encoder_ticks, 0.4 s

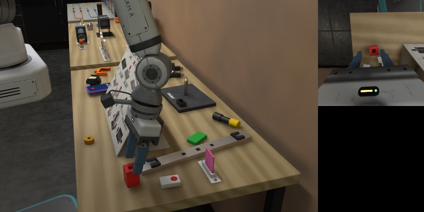R joints 58 51 109 -22 32 -28, 269 -413 787, -26 4 -97, 17 99 -1, 56. Torso joints 543. Base. Camera 31 -961 1220, 44 78 -44, 87 -50 -2
2705,2627,3284,1802,2417,1725,56,543,0,0,2048

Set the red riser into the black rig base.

2701,2661,3293,1770,2376,1754,56,543,0,0,2048
